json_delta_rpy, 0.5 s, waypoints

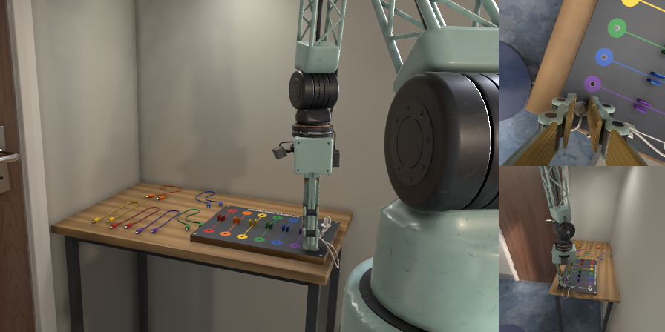R 291 -492 846, -5 3 -100, 26 -96 -4, 20. Base. Camera 85 532 1284, 32 -91 -25, -94 -34 3

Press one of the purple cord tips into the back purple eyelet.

{"arm": {"position": {"x": 6.2, "y": 1.7, "z": 9.4}, "rotation": {"roll": -0.1, "pitch": 0.2, "yaw": -0.1}}, "base": {"forward": 0.0, "left": -0.1, "turn_left": 0.0}}
